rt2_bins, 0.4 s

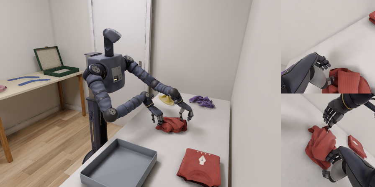R 493 -25 46, 0 0 -100, 100 1 0, 30, tips 15 24 124, 21 69 125, 4 70 125, -12 70 122, -27 72 109. L 681 66 81, 0 0 -100, -94 -35 0, 32, tips 15 -23 124, 21 -70 126, 4 -70 125, -12 -71 122, -28 -73 109. Base. Camera 939 -1148 742, -43 82 -36, 88 47 2

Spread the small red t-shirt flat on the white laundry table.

0 128 129 108 128 128 128 175 128 128 128 128 128 128 128 128 128 128 128 128 128 128 128 128 127 113 128 128 128 171 128 128 128 128 128 128 128 128 128 128 128 128 128 128 128 128 128 128
